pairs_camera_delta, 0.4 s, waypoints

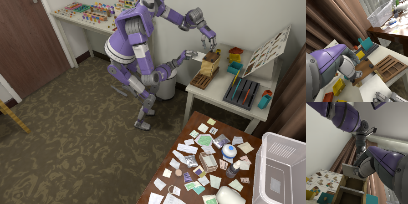R 312 -338 1285, 99 5 -11, -5 -62 -78, 2, tips 15 37 124, 24 54 125, 6 55 125, -10 43 56. L 368 -362 1183, 16 75 64, -70 -37 61, 26, tips 15 -26 124, 24 -67 125, 6 -67 125, -10 -41 66. Base. Camera 1590, -3 -68 -74

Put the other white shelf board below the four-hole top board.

R: position x=+5 y=+4 z=-1 rotation rx=-0.3 ry=+0.0 rz=-0.4 grip=-1 thumb thumb_x=+0 thumb_y=+9 thumb_z=-3 index index_x=-1 index_y=-5 index_z=-2 middle middle_x=+0 middle_y=-5 middle_z=-2 ring ring_x=+0 ring_y=-1 ring_z=+1 | L: position x=+0 y=+1 z=+0 rotation rx=-0.1 ry=+0.1 rz=+0.1 grip=-1 thumb thumb_x=+0 thumb_y=+1 thumb_z=+0 index index_x=+0 index_y=+0 index_z=+0 middle middle_x=+0 middle_y=+0 middle_z=+0 ring ring_x=+0 ring_y=+0 ring_z=+0 | base forward=+0 left=+0 turn_left=+0.0
